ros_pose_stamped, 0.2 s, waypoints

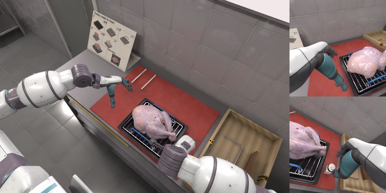R 541 -1 155, 1 0 -100, 98 -18 1, 56, tips 22 20 153, 30 96 155, 6 96 155. L 579 405 190, -1 -44 -90, -100 3 0, 119, tips 21 12 152, 30 -127 154, 6 -128 154. Base. Camera 240 -23 986, 44 35 -83, 63 -78 1
right_pose: {position: {x: 0.5407, y: -0.0009, z: 0.1553}, orientation: {x: 0.768, y: 0.640, z: 0.006, w: 0.003}}
right_gripper: {position: 0.0560}
right_thumb: {thumb_x: 0.0215, thumb_y: 0.0198, thumb_z: 0.1530}
right_index: {index_x: 0.0296, index_y: 0.0959, index_z: 0.1546}
right_middle: {middle_x: 0.0058, middle_y: 0.0964, middle_z: 0.1547}
left_pose: {position: {x: 0.5792, y: 0.4048, z: 0.1903}, orientation: {x: 0.680, y: -0.698, z: 0.156, w: 0.161}}
left_gripper: {position: 0.1185}
left_thumb: {thumb_x: 0.0214, thumb_y: 0.0115, thumb_z: 0.1522}
left_index: {index_x: 0.0298, index_y: -0.1274, index_z: 0.1543}
left_middle: {middle_x: 0.0056, middle_y: -0.1275, middle_z: 0.1543}
base: {forward: 0.0000, left: 0.0000, turn_left: 0.000}

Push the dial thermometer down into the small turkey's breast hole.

right_pose: {position: {x: 0.5415, y: -0.0003, z: 0.1413}, orientation: {x: 0.768, y: 0.640, z: 0.006, w: 0.003}}
right_gripper: {position: 0.0563}
right_thumb: {thumb_x: 0.0217, thumb_y: 0.0202, thumb_z: 0.1530}
right_index: {index_x: 0.0296, index_y: 0.0961, index_z: 0.1546}
right_middle: {middle_x: 0.0051, middle_y: 0.0965, middle_z: 0.1547}
left_pose: {position: {x: 0.5792, y: 0.4047, z: 0.1903}, orientation: {x: 0.680, y: -0.698, z: 0.156, w: 0.161}}
left_gripper: {position: 0.1184}
left_thumb: {thumb_x: 0.0214, thumb_y: 0.0123, thumb_z: 0.1526}
left_index: {index_x: 0.0299, index_y: -0.1282, index_z: 0.1542}
left_middle: {middle_x: 0.0063, middle_y: -0.1275, middle_z: 0.1543}
